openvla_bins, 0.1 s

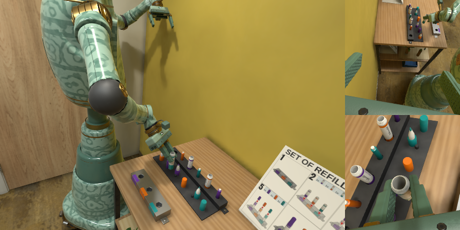R -2 172 792, 54 83 9, -45 38 -81, 21. L -56 -526 1137, 25 92 -30, -91 12 -40, 110. Base. Camera 636, 12 -88 -46

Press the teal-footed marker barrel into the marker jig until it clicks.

125 138 112 128 128 128 0 128 128 128 128 128 128 255 128 128 128
